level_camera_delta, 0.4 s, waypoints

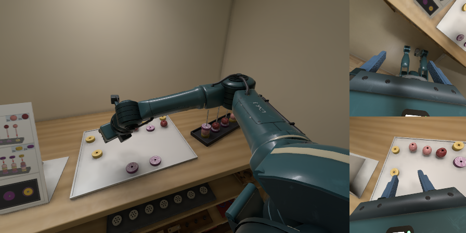R -226 339 430, -51 71 49, 69 0 73, 53. L -363 123 53, 0 100 0, 75 0 66, 110. Base. Head -41 31. Camera 446, 0 51 86, 100 0 0

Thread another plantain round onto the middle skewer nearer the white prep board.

R415542494501499500500 L500500500500500500500 E500500
